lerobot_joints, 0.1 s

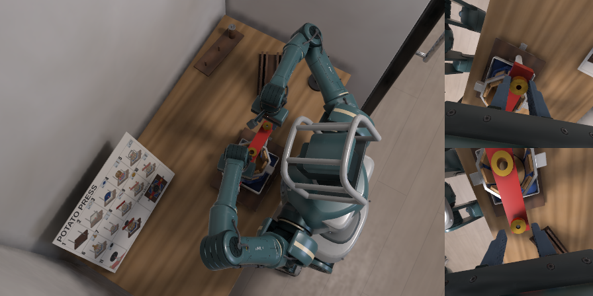R joints 104 38 -67 128 -62 107 -172, 284 -123 248, 1 -1 -100, 100 -3 1, 44. L joints 154 25 -124 126 -39 65 172, 287 87 229, 0 0 -100, 98 19 0, 29. Torso joints 339. Base. Camera 97 436 1607, 19 -28 -94, -87 -50 -3
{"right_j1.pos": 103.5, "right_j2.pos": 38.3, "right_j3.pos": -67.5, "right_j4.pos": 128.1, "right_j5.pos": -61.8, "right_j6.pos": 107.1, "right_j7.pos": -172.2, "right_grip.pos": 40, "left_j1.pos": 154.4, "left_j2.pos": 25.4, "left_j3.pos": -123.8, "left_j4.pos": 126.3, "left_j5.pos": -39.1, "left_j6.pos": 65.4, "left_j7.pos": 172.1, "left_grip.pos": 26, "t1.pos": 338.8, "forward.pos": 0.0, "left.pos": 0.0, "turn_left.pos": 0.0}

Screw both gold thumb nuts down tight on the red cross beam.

{"right_j1.pos": 103.0, "right_j2.pos": 38.5, "right_j3.pos": -67.6, "right_j4.pos": 128.3, "right_j5.pos": -62.2, "right_j6.pos": 106.8, "right_j7.pos": -172.3, "right_grip.pos": 40, "left_j1.pos": 154.3, "left_j2.pos": 25.3, "left_j3.pos": -123.9, "left_j4.pos": 126.4, "left_j5.pos": -39.3, "left_j6.pos": 65.2, "left_j7.pos": 172.2, "left_grip.pos": 22, "t1.pos": 338.7, "forward.pos": -0.1, "left.pos": 0.0, "turn_left.pos": 0.0}
